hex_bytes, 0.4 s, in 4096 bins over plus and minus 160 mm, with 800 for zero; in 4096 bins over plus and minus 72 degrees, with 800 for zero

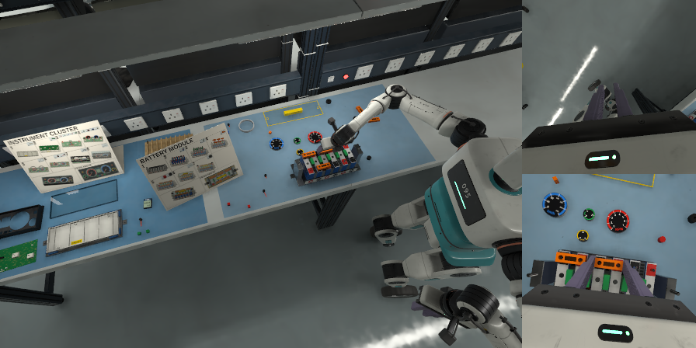R 289 1141 768, -10 93 35, 96 0 27, 65. L 457 940 44, 0 100 0, -88 0 48, 22. Base. Camera 2004, -3 87 48, 100 3 0

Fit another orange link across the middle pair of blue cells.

800800800800800800600800800800800800800D31800800800
